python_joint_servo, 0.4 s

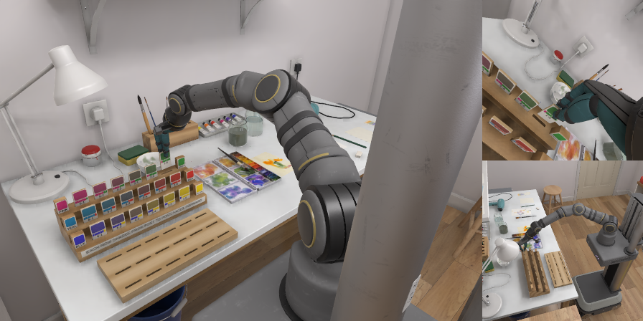R joints 31 64 43 59 -50 34 14, 689 -76 145, 0 0 -100, 100 -1 0, 0, tips 12 33 105, 18 44 106, 3 46 105. Torso joints 563. Base. Camera -129 366 634, 64 -59 -49, -67 -75 2
arm.servo_j([0.544, 1.122, 0.756, 1.036, -0.873, 0.588, 0.246])
arm.gripper.move(0.000)
arm.move_thumb(0.012, 0.033, 0.105)
arm.move_index(0.018, 0.044, 0.106)
arm.move_middle(0.003, 0.046, 0.105)
torso.move(0.563)
base.move(0.000, 0.000, 0.000)

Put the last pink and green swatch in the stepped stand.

arm.servo_j([0.530, 1.074, 0.689, 1.132, -0.961, 0.515, 0.456])
arm.move_thumb(0.015, 0.046, 0.101)
arm.move_index(0.017, 0.035, 0.102)
arm.move_middle(0.003, 0.042, 0.103)
base.move(0.000, 0.000, -0.001)
